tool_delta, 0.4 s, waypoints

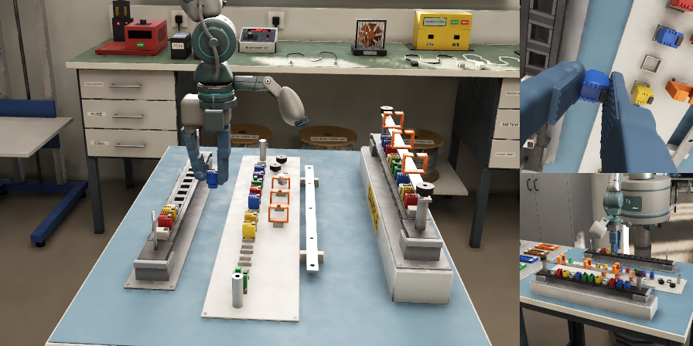R -73 410 996, 1 100 0, 100 -1 -7, 21. Base. Camera 504, 0 38 93, 100 -1 0

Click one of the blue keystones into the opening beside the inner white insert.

R489436511501500499479 B500500500
